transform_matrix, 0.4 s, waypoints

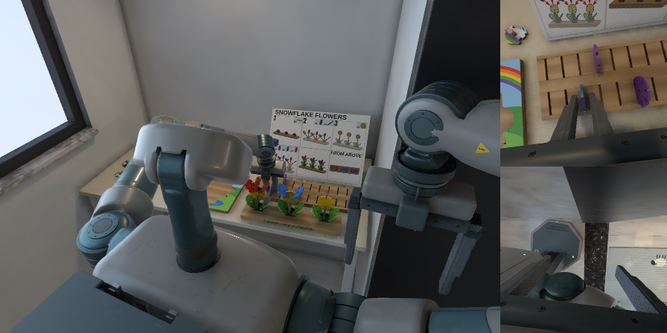R 185 -277 421, 0 0 -100, 0 -100 0, 128. L 767 190 45, 34 5 -94, 15 -99 0, 22. Base. Camera -216 -247 845, 74 40 -54, 44 -89 -5
right matrix: 1.000 0.000 -0.002 0.185 0.000 -1.000 0.001 -0.277 -0.002 -0.001 -1.000 0.421; gripper: 0.128
left matrix: 0.930 0.149 0.335 0.767 0.140 -0.989 0.051 0.190 0.339 -0.001 -0.941 0.045; gripper: 0.022
base: 0.000 0.000 0.000

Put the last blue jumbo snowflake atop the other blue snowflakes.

right matrix: 1.000 0.000 -0.003 0.185 0.000 -1.000 0.001 -0.277 -0.003 -0.001 -1.000 0.421
left matrix: 0.930 0.149 0.335 0.768 0.140 -0.989 0.051 0.190 0.339 -0.001 -0.941 0.045; gripper: 0.000
